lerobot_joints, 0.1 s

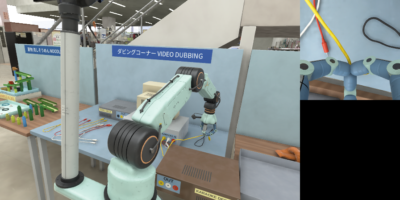R joints 12 54 59 1 61 0, 628 -136 101, -1 0 -100, 97 -22 -1, 0, tips 0 -7 133, 8 5 133, -7 4 134. Torso joints 295. Base. Camera -430 -239 622, 87 41 -29, 44 -90 4
{"j1.pos": 11.9, "j2.pos": 54.4, "j3.pos": 59.1, "j4.pos": 1.3, "j5.pos": 60.5, "j6.pos": 0.3, "grip.pos": 0, "thumb_x.pos": 0.0, "thumb_y.pos": -7.2, "thumb_z.pos": 133.3, "index_x.pos": 7.6, "index_y.pos": 4.5, "index_z.pos": 133.4, "middle_x.pos": -6.8, "middle_y.pos": 4.3, "middle_z.pos": 133.6, "t1.pos": 294.7, "forward.pos": 0.0, "left.pos": 0.0, "turn_left.pos": 0.0}

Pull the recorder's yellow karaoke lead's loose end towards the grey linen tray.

{"j1.pos": 11.5, "j2.pos": 56.1, "j3.pos": 54.8, "j4.pos": 1.2, "j5.pos": 62.8, "j6.pos": 0.9, "grip.pos": 0, "thumb_x.pos": 0.0, "thumb_y.pos": -0.8, "thumb_z.pos": 127.9, "index_x.pos": -1.8, "index_y.pos": -0.9, "index_z.pos": 126.1, "middle_x.pos": 2.9, "middle_y.pos": -1.4, "middle_z.pos": 126.1, "t1.pos": 294.7, "forward.pos": 0.1, "left.pos": 0.0, "turn_left.pos": 0.0}
